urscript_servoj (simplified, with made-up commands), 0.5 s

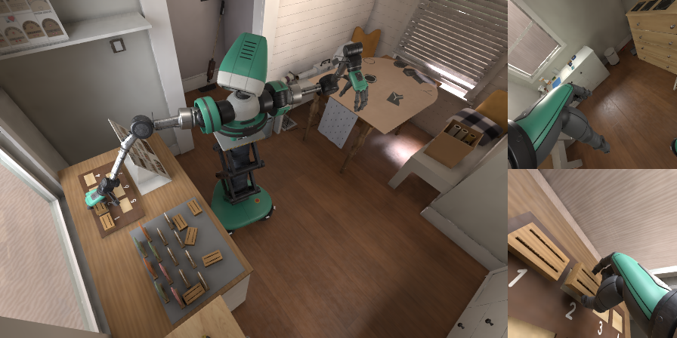R joints 44 102 -109 62 62 -23 80, 40 -868 55, -32 -13 -94, 18 -98 8, 29, tips 15 16 124, 15 76 125, 6 45 63, -10 42 56, -22 41 51. L joints 123 76 -59 99 93 -115 23, 343 392 591, 0 0 -100, -100 0 0, 96, tips 15 12 123, 21 -106 124, 4 -106 125, -13 -107 122, -28 -104 102. Torso joints 340. Base. Camera 966 -472 1268, -52 32 -79, 45 89 6
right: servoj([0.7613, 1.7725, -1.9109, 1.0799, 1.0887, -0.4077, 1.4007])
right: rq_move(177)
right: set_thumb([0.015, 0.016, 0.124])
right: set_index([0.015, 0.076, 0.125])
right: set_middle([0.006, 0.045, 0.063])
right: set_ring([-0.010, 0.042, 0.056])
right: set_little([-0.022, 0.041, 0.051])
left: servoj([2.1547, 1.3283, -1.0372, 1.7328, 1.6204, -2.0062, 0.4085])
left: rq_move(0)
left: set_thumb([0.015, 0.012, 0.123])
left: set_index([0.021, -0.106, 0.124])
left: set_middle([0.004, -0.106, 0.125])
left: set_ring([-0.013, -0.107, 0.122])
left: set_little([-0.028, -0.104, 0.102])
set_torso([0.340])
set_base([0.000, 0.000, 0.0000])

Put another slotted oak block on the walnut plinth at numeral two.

right: servoj([0.7581, 1.7599, -1.9195, 1.0711, 1.0772, -0.4030, 1.4215])
right: rq_move(218)
right: set_thumb([0.016, 0.028, 0.122])
right: set_index([0.016, 0.065, 0.123])
right: set_ring([-0.011, 0.043, 0.056])
right: set_little([-0.021, 0.041, 0.051])
set_base([0.000, 0.000, 0.0001])
